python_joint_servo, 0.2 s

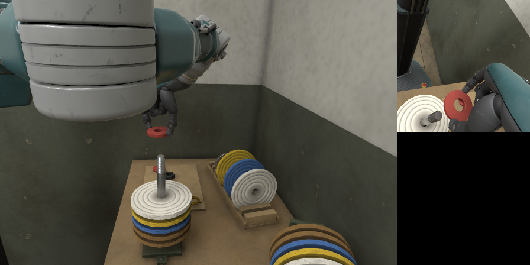R joints 89 75 -88 121 126 -81 -71, 339 -194 324, -5 -3 -100, -43 90 0, 32, tips 15 15 124, 14 78 125, 7 45 64, -11 42 58, -22 41 52. Torso joints 776. Base. Camera 135 -718 527, 48 80 -36, 86 -50 4
arm.servo_j([1.551, 1.307, -1.538, 2.106, 2.194, -1.416, -1.242])
arm.gripper.move(0.032)
arm.move_thumb(0.015, 0.015, 0.124)
arm.move_index(0.014, 0.078, 0.125)
arm.move_middle(0.007, 0.045, 0.064)
arm.move_ring(-0.011, 0.042, 0.058)
arm.move_little(-0.022, 0.041, 0.052)
torso.move(0.776)
base.move(0.000, 0.000, 0.000)

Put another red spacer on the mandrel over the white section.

arm.servo_j([1.510, 1.349, -1.554, 2.100, 2.169, -1.408, -1.307])
arm.gripper.move(0.017)
arm.move_thumb(0.015, 0.022, 0.124)
arm.move_index(0.015, 0.070, 0.124)
arm.move_ring(-0.011, 0.043, 0.057)
arm.move_little(-0.021, 0.041, 0.052)
